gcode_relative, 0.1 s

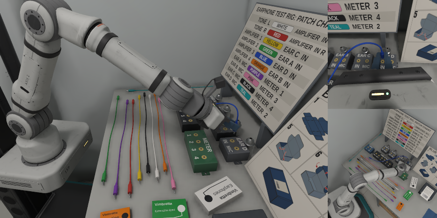R 768 -3 906, 77 28 -58, 36 -93 1, 10. Camera 640 -533 1281, -14 84 -53, 99 15 -1

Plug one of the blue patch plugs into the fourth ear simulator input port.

G91 G1 X0.6 Y1.0 Z-2.6 A0.0 B0.0 C0.0 S0.4
